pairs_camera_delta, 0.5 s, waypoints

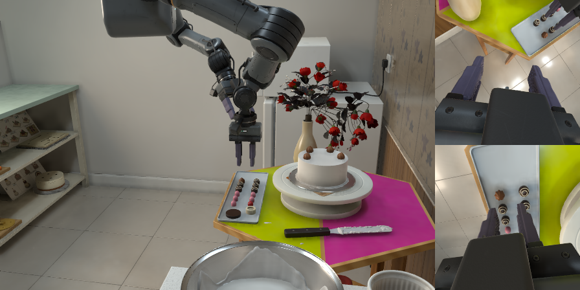R 88 51 1263, 3 94 33, 98 4 -20, 30. L 86 -113 1421, 37 90 -22, -82 21 -53, 70. Base. Camera 553, -3 -94 -33

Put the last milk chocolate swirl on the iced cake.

R: position x=-12 y=+32 z=+22 rotation rx=+0.0 ry=+0.2 rz=+0.0 | L: position x=+0 y=+0 z=+0 | base forward=+0 left=+0 turn_left=+0.0
